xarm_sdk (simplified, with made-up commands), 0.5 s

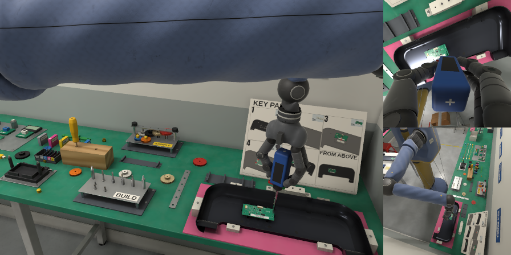R 607 -701 175, -2 -3 -100, -33 -94 3, 36, tips 0 -28 176, 15 30 178, -15 30 178. Base. Camera -143 -681 680, 84 29 -45, 33 -94 2
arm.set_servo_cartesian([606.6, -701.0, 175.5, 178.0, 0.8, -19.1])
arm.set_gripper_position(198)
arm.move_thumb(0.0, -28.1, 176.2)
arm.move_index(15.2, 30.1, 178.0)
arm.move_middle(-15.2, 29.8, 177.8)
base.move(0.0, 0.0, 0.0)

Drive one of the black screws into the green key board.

arm.set_servo_cartesian([607.2, -701.0, 172.1, 178.1, 0.7, -19.1])
arm.set_gripper_position(116)
arm.move_thumb(0.0, -1.8, 166.1)
arm.move_index(15.2, 6.4, 170.1)
arm.move_middle(-15.2, 6.9, 169.9)
